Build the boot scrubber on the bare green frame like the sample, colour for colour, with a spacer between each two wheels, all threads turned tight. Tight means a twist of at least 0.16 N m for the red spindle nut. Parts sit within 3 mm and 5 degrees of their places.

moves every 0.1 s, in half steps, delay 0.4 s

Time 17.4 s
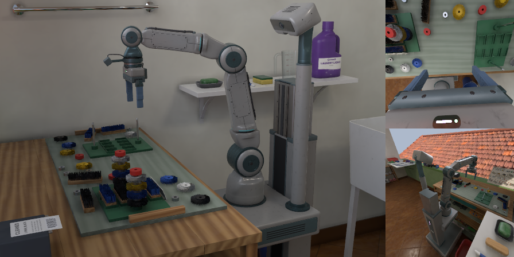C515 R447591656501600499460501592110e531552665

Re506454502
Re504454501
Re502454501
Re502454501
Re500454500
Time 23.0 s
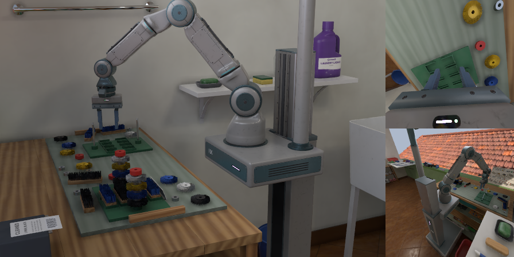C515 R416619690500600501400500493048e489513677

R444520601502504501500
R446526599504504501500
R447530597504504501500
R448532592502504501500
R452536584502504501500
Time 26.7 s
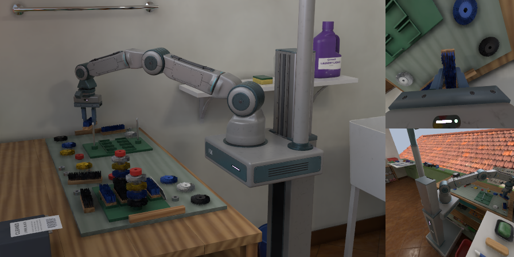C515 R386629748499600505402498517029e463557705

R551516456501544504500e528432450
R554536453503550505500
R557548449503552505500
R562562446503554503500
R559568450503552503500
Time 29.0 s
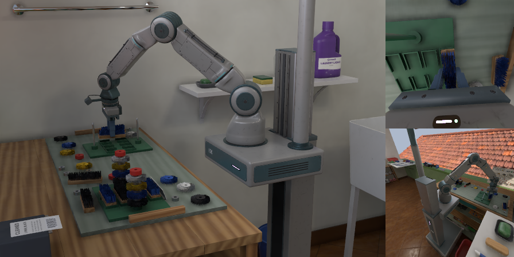C515 R413638724497599511463488592029e474526681

R502504501504500495500
R503504497504500495500
R504502495501500496500
R504504495493500496500
R501504498487502494500
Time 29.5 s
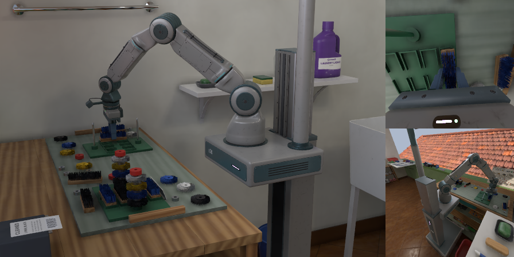C515 R414640724498599512463488592029e474527681

R500506500483500493500
R500506500483500493500
R500506500
R500506500
hold
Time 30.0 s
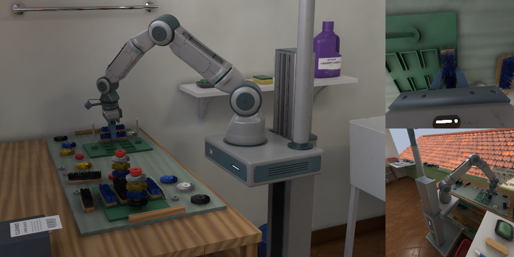C515 R414641724502600509463492592029e472529682

hold
R500502500500500500510
R500502500500500500506
hold
hold
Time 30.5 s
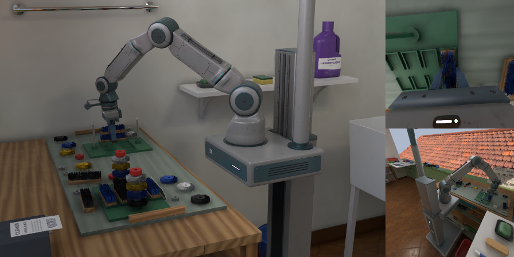C515 R414642724505600502463500593029e472531686

hold
hold
R500472500
R500446494
R496440460500502500500
R497456418500504500504
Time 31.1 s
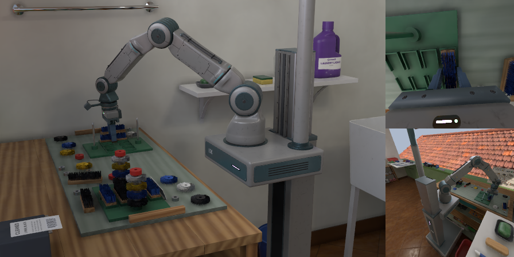C515 R414642724505600502463500593035e471531686

R495472391500506500500
R496480385499508502504
R498488387498508501500
R496492387498510501504
R496492385499510502500
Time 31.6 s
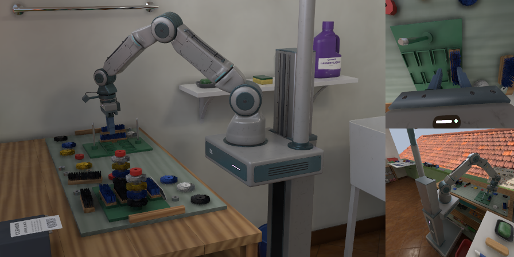C515 R413633716505600502464500593039e475525681

R495492382499510502500
R496494385499510502500
R496494387499510502500
R496496385499510502500
R497496383498508501500
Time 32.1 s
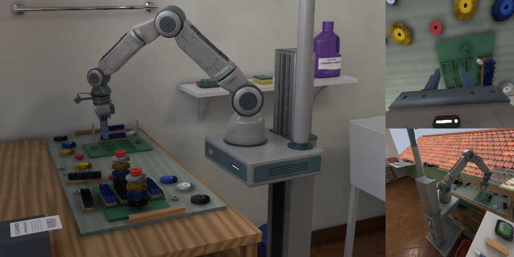C515 R412629688503600501471500596047e479520666

R496496385498508501500e508506440
R496496385499510502500e508508440
R497498383499510502500e508512442
R496500385499508502500
R496504387499508502500
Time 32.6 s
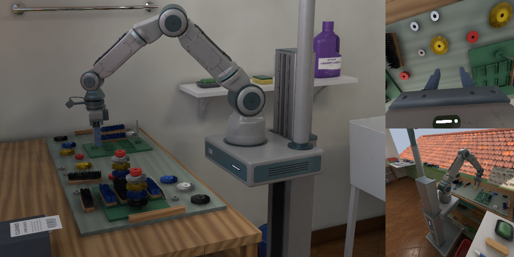C515 R411628659502600501479500598047e482519653

R495506391499508502500
R498514410
R498518439
R498518470
R497510489
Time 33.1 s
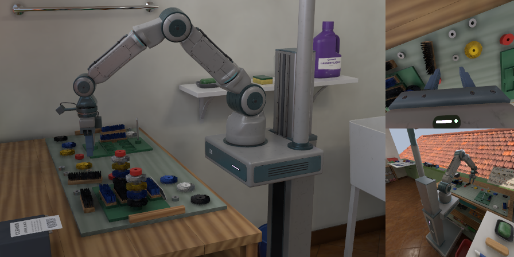C515 R409627630501600500487500599047e483522638

R498506499
hold
hold
R500500500
hold
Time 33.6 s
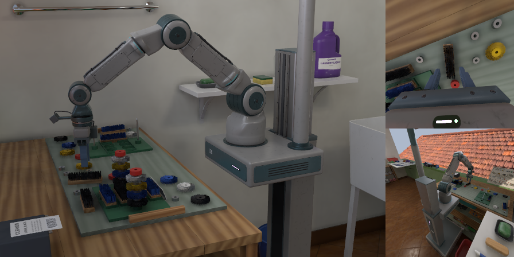C515 R408631616501600500489500599047e482527631

hold
R498528501
R493554502
R495568503500498500500
R496558501
R500534500
R500514500
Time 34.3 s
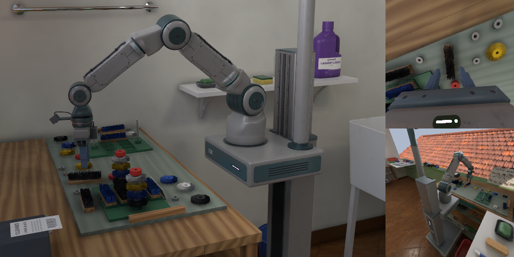C515 R408632616500600500489500599047e481528631

hold
R502498501500500500460
R500498500500500500460
R500500500500500500461
R500500500
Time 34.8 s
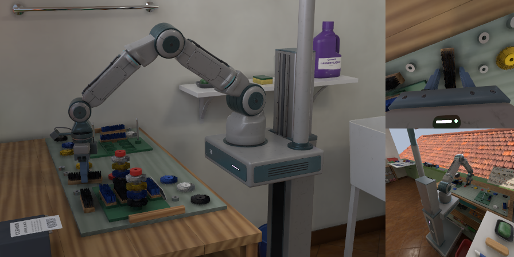C515 R407644616500600500488500599047e477534630

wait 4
R501478513
R502458530
R505440559500498500500
R508442583502496501500
R508444600504494501500
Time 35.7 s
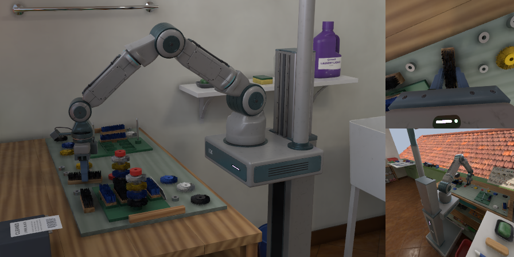C515 R407644616500600500488500599029e477533630

R509446602504494501500
R509448602504494501500
R510450602504492501500
R509452604504492501500
R509454604504492501500
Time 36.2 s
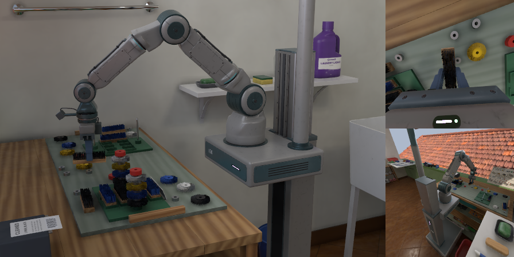C515 R409630634499600501485499599029e482524639

R509456604504492501500
R508458606504492501500
R508462606504492501500
R510466608504492501500
R510470608504492501500
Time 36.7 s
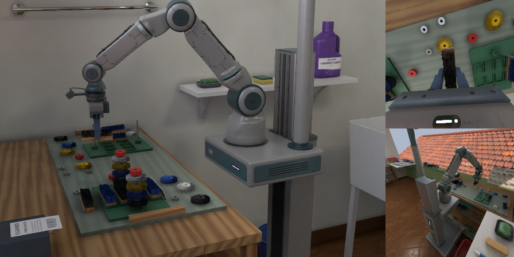C515 R412618660498600504479496598029e487515651

R511478611504492501500
R509492610504492501500
R510508608503492503500
R509538598503494503500
R507566581503494503500e467524528
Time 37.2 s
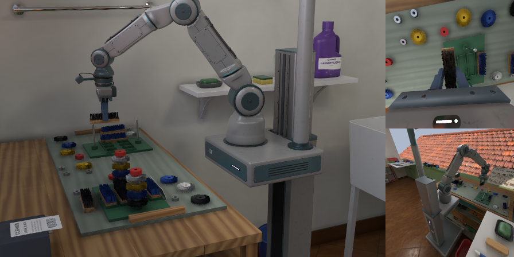C515 R414610687496600506472493596029e492510662

R506590555504494501500
R502598532504494501500
R502586515
R500566506
R498538501
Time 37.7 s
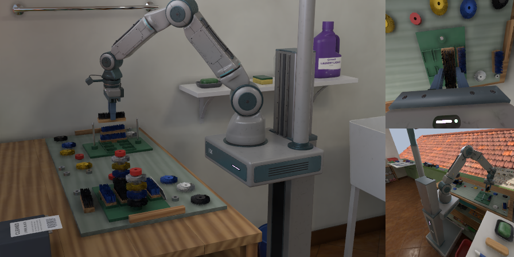C515 R417618711494599509466490593029e489512672

R496520499
hold
R498502499
hold
R500502500
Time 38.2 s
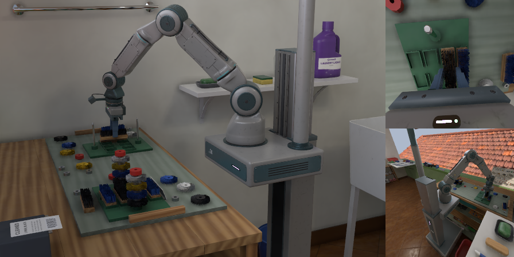C515 R417635714493599510464488593029e480520675

R500500500500498500500
hold
hold
hold
R506510500
R512520501
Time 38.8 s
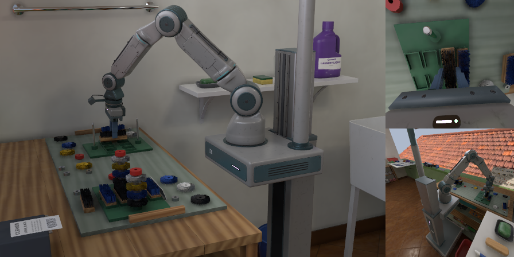C515 R416636714493599510464488592029e479520676

R510522503
R506516502
R504508501
R506504502
R506502502503500497500
R502504501504500495500
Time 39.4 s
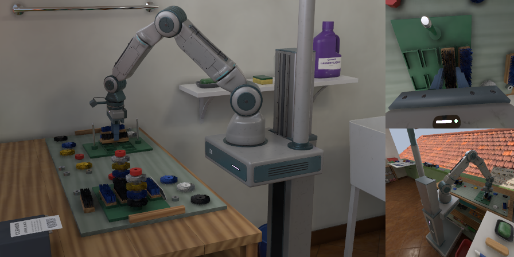C515 R418639714493599510463488592029e479521676

R502504499502500494500
R504502495
R504504495493500496500
R503506497488502492500
R500506500484502491500
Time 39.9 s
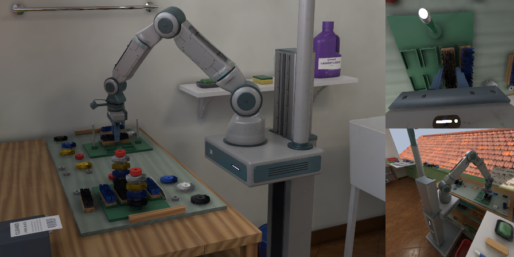C515 R418640714495599511463488592029e478522676

R499508502485500494500
R499506502491500495500
hold
R500502500
R500502500500500500500
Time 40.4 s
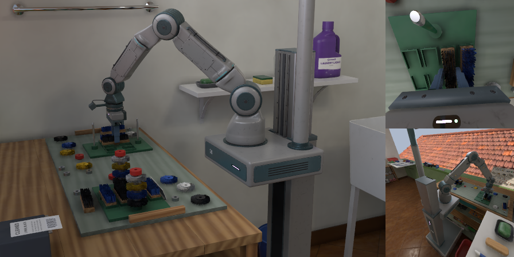C515 R418641714499600505463495593029e477524679

hold
hold
R500502500500500500510
R500502500500500500506
hold
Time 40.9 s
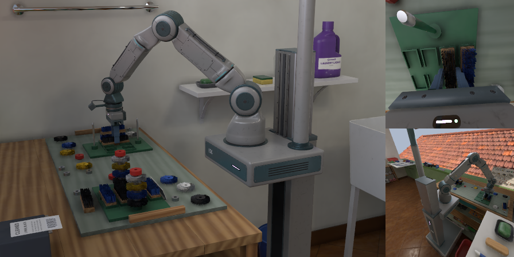C515 R418642714500600500463500593029e476525682

hold
hold
hold
R500472500
R500446492
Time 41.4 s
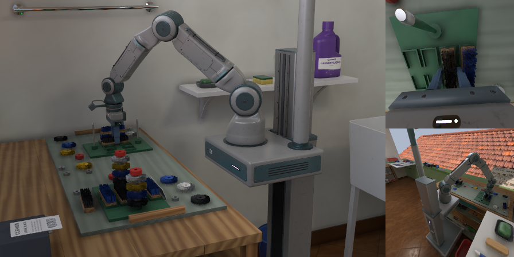C515 R418642714500600500463500593035e476525682

R501442457500494500500
R502460416500486500500
R499476388500476500500
R499484384500470500503
R500490384501466498500
R501492382500462500500
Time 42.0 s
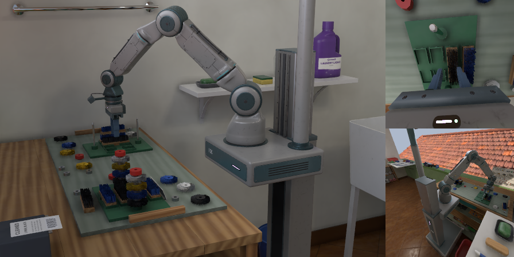C515 R419633709500600500461500592035e480521679

R501494382500460500500
R501492382498460499500
R501494384498460499500
R499496382500458500500
R501496382500456500500
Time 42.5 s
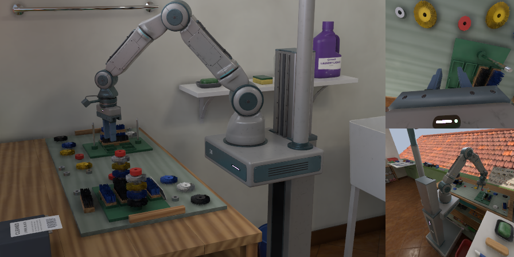C515 R418630680500600500436499577038e484515667

R501496382500456500500
R500496384500458500500
R501496382500456500500
R501498382498456499500
R500496384498456499500e494518453
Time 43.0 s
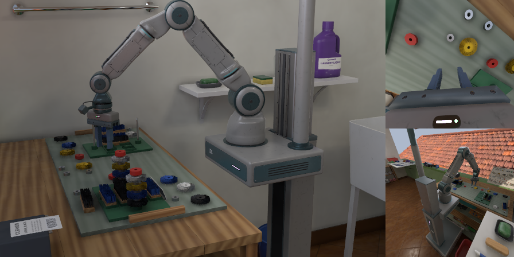C515 R418628650500600500413500549038e486514658

R500498384500458500500e493520450
R501498382500458500500
R501498382500460500500
R500500384500462500500
R501500382500462500500
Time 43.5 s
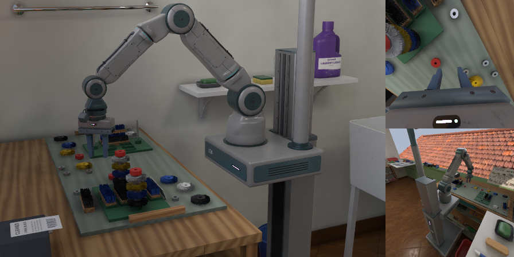C515 R418627621500600500401500513038e485517647

R500502384500464500500
R500504386498466499500
R501508388498470499500
R502514409499480502500
R501518436
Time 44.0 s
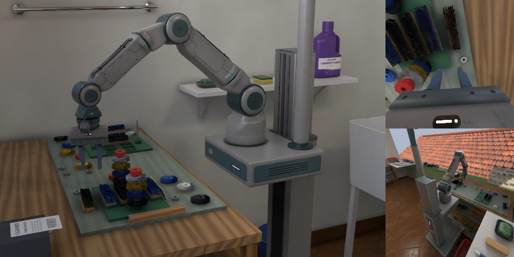C515 R418627592500600500402501479038e482525635

R501516467
R500510485
hold
R500502500
hold
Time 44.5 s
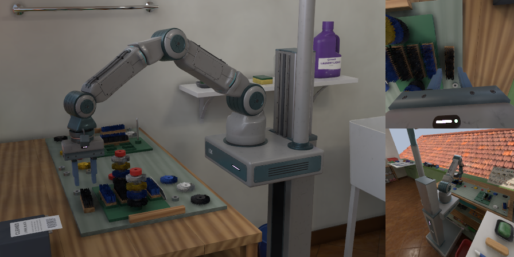C515 R418630570500600500408500462038e479536623

hold
hold
R500526508500502500500
R498552516500506500500
R500566516
R500556508
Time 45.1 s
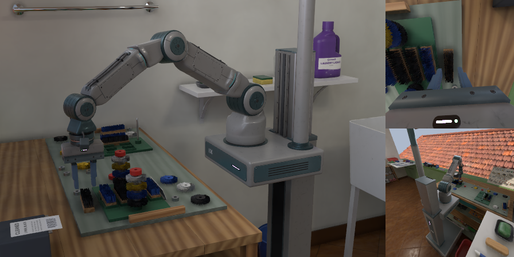C515 R418631569500600500407500462038e479538622

R501534502
hold
hold
R500500500500500500462
R500500500
